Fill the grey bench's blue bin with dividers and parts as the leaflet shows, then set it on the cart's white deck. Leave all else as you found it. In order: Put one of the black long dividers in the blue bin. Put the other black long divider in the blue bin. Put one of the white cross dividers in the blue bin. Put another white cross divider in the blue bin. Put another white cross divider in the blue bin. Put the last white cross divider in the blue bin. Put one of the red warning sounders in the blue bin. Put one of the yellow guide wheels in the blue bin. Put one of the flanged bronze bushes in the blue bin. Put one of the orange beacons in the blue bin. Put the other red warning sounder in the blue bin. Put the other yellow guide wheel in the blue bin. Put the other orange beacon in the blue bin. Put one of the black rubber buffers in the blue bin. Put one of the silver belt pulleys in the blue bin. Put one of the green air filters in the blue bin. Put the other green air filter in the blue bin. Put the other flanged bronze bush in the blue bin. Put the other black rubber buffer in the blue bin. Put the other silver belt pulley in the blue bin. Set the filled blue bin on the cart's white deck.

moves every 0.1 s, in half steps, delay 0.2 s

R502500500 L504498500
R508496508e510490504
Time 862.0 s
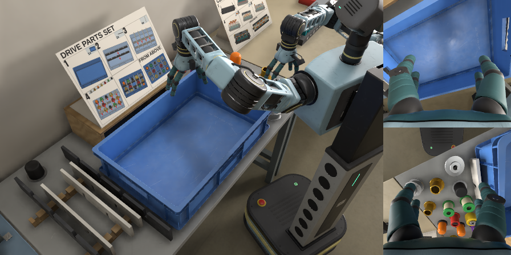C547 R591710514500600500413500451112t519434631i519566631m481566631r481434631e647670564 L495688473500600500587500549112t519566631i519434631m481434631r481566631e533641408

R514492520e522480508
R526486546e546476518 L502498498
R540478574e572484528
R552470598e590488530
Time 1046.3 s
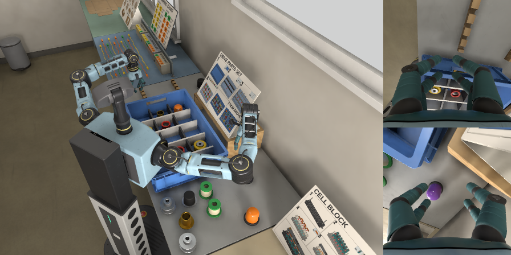C543 R560761500499600500554501584070t518457631i519543631m481543631r481457631e541715427 L410755615500600500584500554019t519517631i519482631m481483631r481518631e348709570

hold
hold
hold
B499500499
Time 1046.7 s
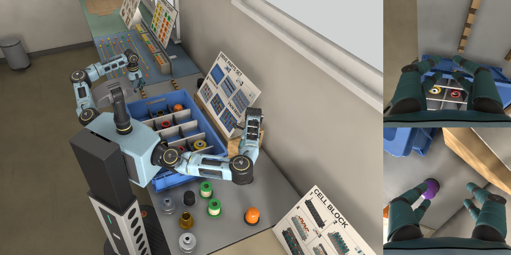C543 R563765500500600500553500585070t518457631i519543631m481543631r481457631e541716427 L409755615500600500584500554019t519517631i519482631m481483631r481518631e348709570

B495501491
B487504477
B478508461
B471510448
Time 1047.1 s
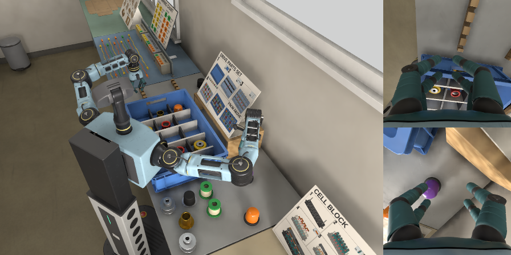C543 R563765496500600500554500584070t518457631i519543631m481543631r481457631e540716425 L412755615500600500585500553019t519517631i519482631m481483631r481518631e348709570

B465512439
R497498499 B462513433
B462514432
B464513435
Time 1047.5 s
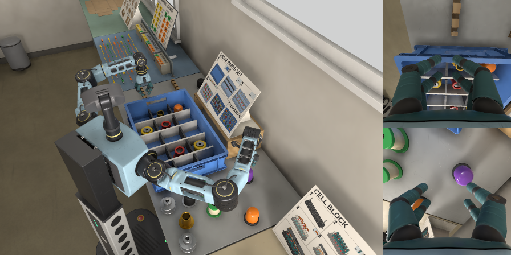C543 R555765463500600500567500574070t518457631i519543631m481543631r481457631e523716399 L425755604500600500593500538019t519517631i519482631m481483631r481518631e355709571

B467511442
B473509454
B482506468
B491503484
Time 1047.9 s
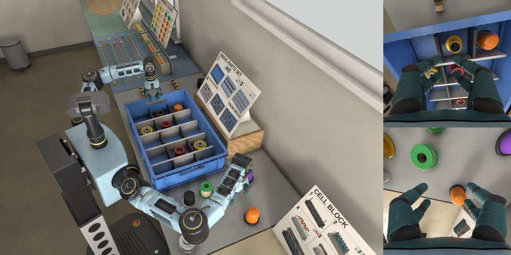C543 R538765424500600500581500559070t518457631i519543631m481543631r481457631e490716365 L439755589500600500598500519019t519517631i519482631m481483631r481518631e366709571

hold
hold
hold
hold
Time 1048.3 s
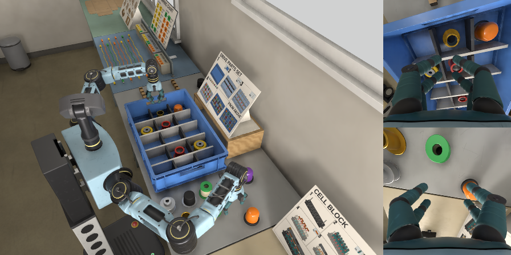C543 R535765420500600500583500556070t518457631i519543631m481543631r481457631e485716362 L441755587500600500599500516019t519517631i519482631m481483631r481518631e367709571

R505500497500502500500t500503500i500498500m500498500r500502500
R525506500500506500500i500495500m500495500r500504500
R554516502500510500500t500509499i500486499m500487499r500513499
R577522503500516500500t500503500i500496500m500496500r500504500
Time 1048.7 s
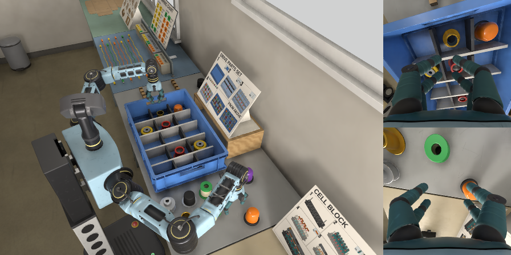C543 R536765420500600500583500556068t518458631i519543631m481542631r481458631e485716362 L441755587500600500599500516019t519517631i519482631m481483631r481518631e366709571

R593530503499520498500t500500501i500501500m500501500r500499500
R599534505501524497500
R585540505501522497500t500498500
R565544503501518497500
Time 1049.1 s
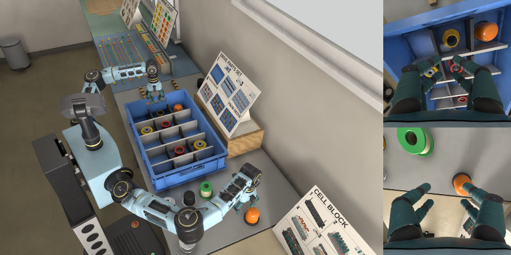C543 R552770421498600500589501546060t518461631i519538631m481538631r481462631e493714373 L441755587500600500599500516019t519517631i519482631m481483631r481518631e366709571

R539540501
R521530500500506496500
R506516499
R500506500
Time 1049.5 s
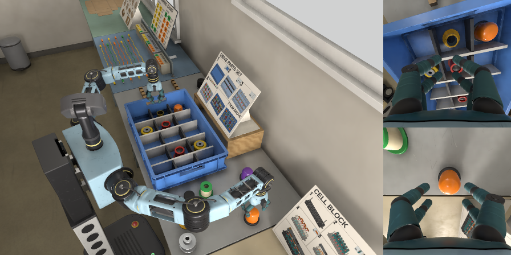C543 R561777421498600500592501539062t518461631i519539631m481539631r481461631e496715380 L441755587500600500599500516019t519517631i519482631m481483631r481518631e366709571

hold
hold
hold
R497508502
R497520506
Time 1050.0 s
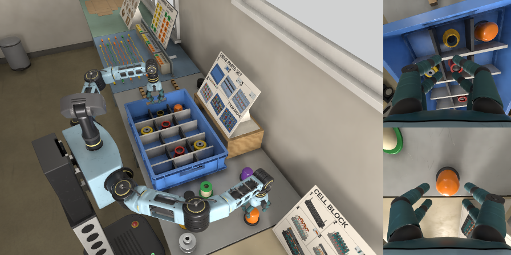C543 R561778421500600500593500538062t518461631i519539631m481539631r481460631e496716380 L441755587500600500599500516019t519517631i519482631m481483631r481518631e366709571

R498536505e505504513
R497548504
R498542501
R497532499
